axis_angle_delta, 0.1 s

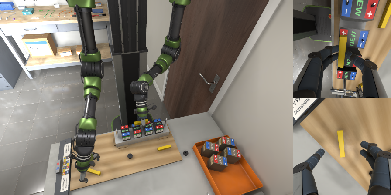R 532 -335 64, -4 2 -100, -87 49 5, 91, tips 0 -55 146, 12 54 147, -12 54 147. L 359 -25 138, -5 0 -100, 100 -1 -5, 9, tips 0 13 143, 12 -13 146, -12 -13 147. Base. Camera 852 -163 901, -65 21 -73, 27 96 4

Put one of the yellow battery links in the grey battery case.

right position: 0.0 0.0 0.0; gripper: 9.1; thumb: 0.0 0.0 0.0; index: 0.0 0.0 0.0; middle: 0.0 0.0 0.0
left position: 0.1 0.0 -0.9; rotation: -0.90 -0.43 -0.05 0.1; gripper: 0.0; thumb: 0.0 -3.5 -2.3; index: 0.0 3.2 -1.9; middle: 0.0 3.5 -2.1
base: 0.0 0.0 0.0
